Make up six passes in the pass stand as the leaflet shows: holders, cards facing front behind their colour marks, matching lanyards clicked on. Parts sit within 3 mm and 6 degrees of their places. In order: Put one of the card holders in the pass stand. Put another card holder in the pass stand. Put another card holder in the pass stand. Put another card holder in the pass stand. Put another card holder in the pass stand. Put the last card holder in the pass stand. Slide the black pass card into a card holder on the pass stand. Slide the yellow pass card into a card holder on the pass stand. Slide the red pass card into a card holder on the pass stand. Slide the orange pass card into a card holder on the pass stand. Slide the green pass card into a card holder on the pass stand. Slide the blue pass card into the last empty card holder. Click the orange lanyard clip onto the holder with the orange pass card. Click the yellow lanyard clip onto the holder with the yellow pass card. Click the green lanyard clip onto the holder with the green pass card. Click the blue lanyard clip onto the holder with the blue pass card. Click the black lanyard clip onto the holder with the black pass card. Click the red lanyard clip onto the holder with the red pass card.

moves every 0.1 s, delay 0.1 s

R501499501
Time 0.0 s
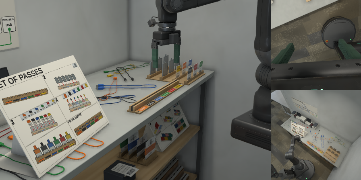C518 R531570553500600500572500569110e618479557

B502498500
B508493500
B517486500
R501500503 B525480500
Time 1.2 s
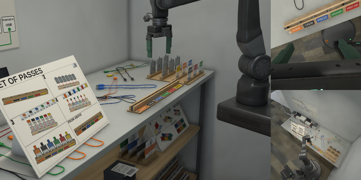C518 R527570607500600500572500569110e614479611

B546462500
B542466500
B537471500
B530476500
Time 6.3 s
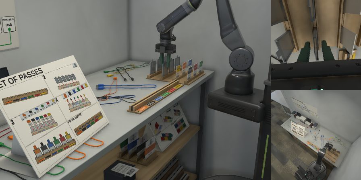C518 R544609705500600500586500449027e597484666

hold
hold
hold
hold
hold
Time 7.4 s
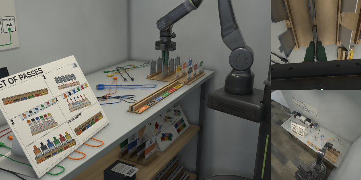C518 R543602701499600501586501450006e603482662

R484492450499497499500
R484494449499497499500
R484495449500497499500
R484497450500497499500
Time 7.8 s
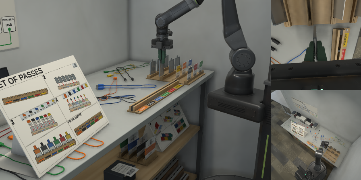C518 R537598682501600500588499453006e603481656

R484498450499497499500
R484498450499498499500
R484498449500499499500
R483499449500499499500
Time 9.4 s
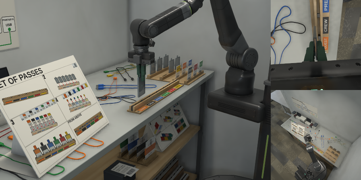C518 R508598593501600501587500451006e584495619

R494501483
R498500495
R501499501499500500500
R501499501
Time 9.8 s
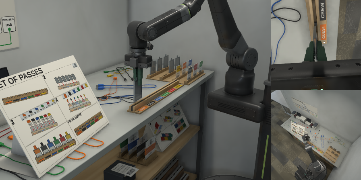C518 R504599584499600501586501449006e582498614

hold
R500501499499500500500
R500502497497500499500
R501503498
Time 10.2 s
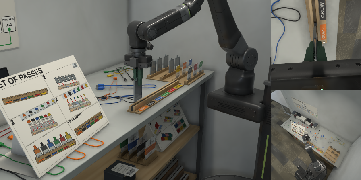C518 R504600583500600499586500449006e581498614

R501505500
R501510501
R501513501
R501512501
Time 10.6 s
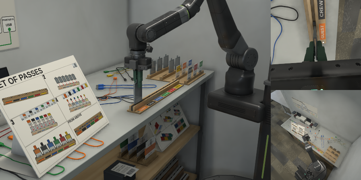C518 R505603583500600498586498449006e580499614

R501510501
R501508501
R501505501
hold
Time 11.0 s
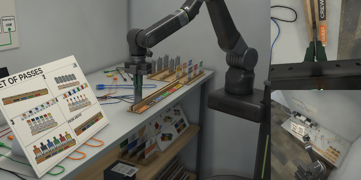C518 R505607583500600498586498449006e579500613

hold
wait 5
R500500501500500500522
hold
hold
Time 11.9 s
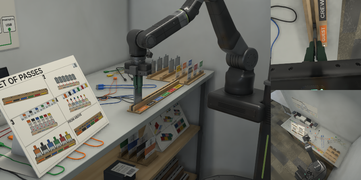C518 R504608583500600498586498449009e578501613

R501499501
hold
hold
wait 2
R501484501
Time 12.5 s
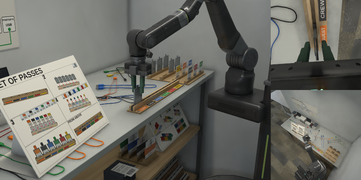C518 R504608583500600498586498449028e578501613

R502470505
R508469521500498501500
R513477537500496501500
R516483547500496500500
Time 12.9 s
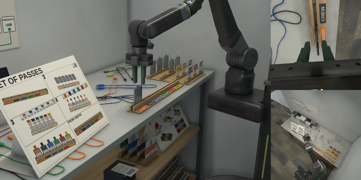C518 R507596592499600497587499451028e585494620

R517488550501496499500
R517492550501497498500
R517494551501498498500
R516495552501498499500
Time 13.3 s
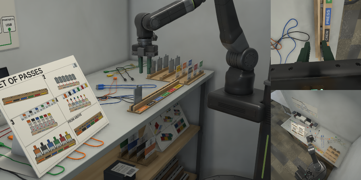C518 R514592614501600498589498455028e592487631

R515495552501499499500
R514496551
R513498551501500499500
R512499552
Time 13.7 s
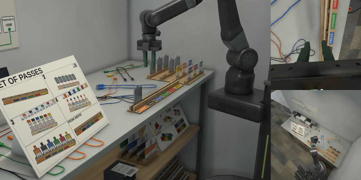C518 R520591636503600499590497456028e597483640

R511499553501501499500
R510499553501502500500
R509500553500502500500
R509500553500502500500
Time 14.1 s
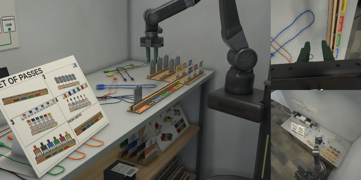C518 R523591657503600499589497455028e599482646

R508501553501503500500
R507502552501503501500
R505503553501502501500
R504503553501502501500
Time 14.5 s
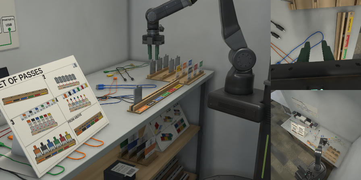C518 R526592680502600499587497451028e599483654

R503504553501502501500
R503506553501501501500
R502507551501501501500
R502508543
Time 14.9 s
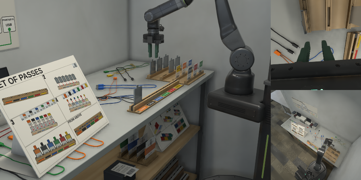C518 R527594704501600499586499449028e594485663

R502508533
R502505518
hold
hold
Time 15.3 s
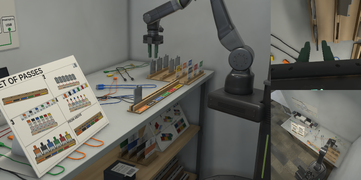C518 R527597716501600499586499449028e590488671

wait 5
R501499499
hold
hold
hold
R501511498
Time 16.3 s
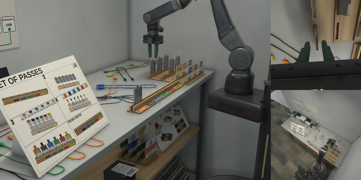C518 R527597715501600500586499449028e590488670

R501522497500500501500
R500525497
R501521498
R501513499
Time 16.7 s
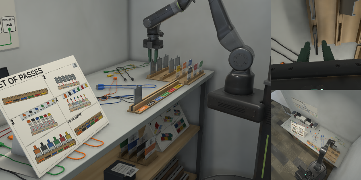C518 R527606714500600500586500449028e586491672

hold
hold
hold
R501499500501500500472
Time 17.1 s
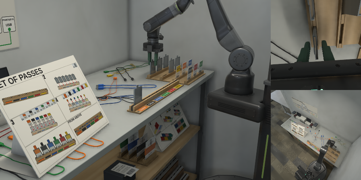C518 R527608714500600500586500449028e585491672

hold
hold
hold
hold
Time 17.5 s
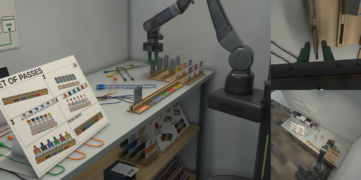C518 R527608714500600501586500449018e585491672

hold
hold
hold
R501486495
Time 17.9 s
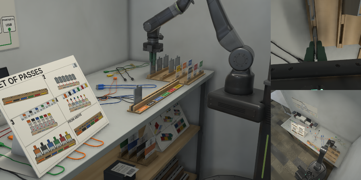C518 R527608714500600500586500449006e585491672

R500474488500500501500
R498475471
R495484454
R494491448499500499500
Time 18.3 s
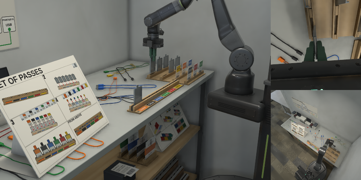C518 R526599702499600501586501449006e591486664

R494494447499499498500
R495496446
R495497446
R495497447500499499500
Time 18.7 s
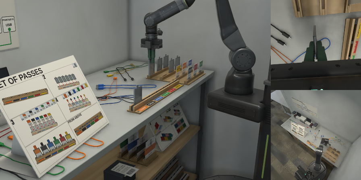C518 R523598679501600501586499450006e594485655

R495498447
R495498447499499500500
R495499447499499500500
R495499447500499500500
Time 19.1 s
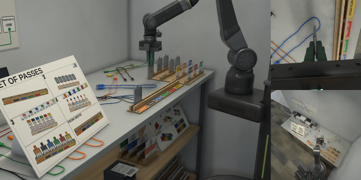C518 R521597655502600501587499451006e594484646

R494500447500499500500
R494500447
R494500448
R495500448499500501500
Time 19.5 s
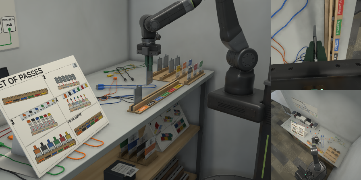C518 R518597632502600501588499452006e593486637

R494501447
R494502447499501501500
R494502449499502502500
R495502456499502502500
